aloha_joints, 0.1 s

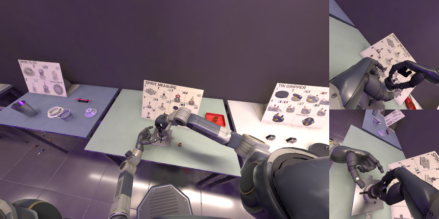R joints 46 47 -92 99 41 -58 10, 463 -48 119, 0 0 -100, 72 69 0, 20, tips 14 30 124, 24 64 125, 6 64 125, -10 43 56, -22 42 51. L joints 40 -18 -35 78 113 -42 -42, 445 2 111, 35 -94 0, -94 -35 0, 51, tips 15 -2 124, 15 -91 126, 7 -44 74, -10 -40 66, -21 -39 59. Torso joints 724. Base. Head -9 50. Camera 109 -13 731, 64 -10 -76, -15 -99 0
[0.690, -0.315, -0.610, 1.361, 1.964, -0.730, -0.738, 0.53, 0.015, -0.002, 0.124, 0.015, -0.091, 0.126, 0.007, -0.044, 0.074, -0.010, -0.040, 0.066, -0.021, -0.039, 0.059, 0.798, 0.822, -1.609, 1.725, 0.723, -1.010, 0.175, 0.21, 0.014, 0.030, 0.124, 0.024, 0.064, 0.125, 0.006, 0.064, 0.125, -0.010, 0.043, 0.056, -0.022, 0.042, 0.051, 0.724, 0.000, 0.000, 0.000, -0.151, 0.868]

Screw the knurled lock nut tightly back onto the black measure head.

[0.689, -0.315, -0.609, 1.361, 1.964, -0.731, -0.738, 0.53, 0.015, -0.001, 0.124, 0.015, -0.092, 0.126, 0.007, -0.044, 0.073, -0.010, -0.041, 0.066, -0.021, -0.039, 0.060, 0.719, 0.658, -1.545, 1.787, 0.286, -1.236, 0.669, 0.05, 0.018, 0.047, 0.119, 0.023, 0.056, 0.122, 0.006, 0.056, 0.122, -0.010, 0.042, 0.056, -0.022, 0.041, 0.051, 0.724, 0.000, 0.000, 0.000, -0.153, 0.868]
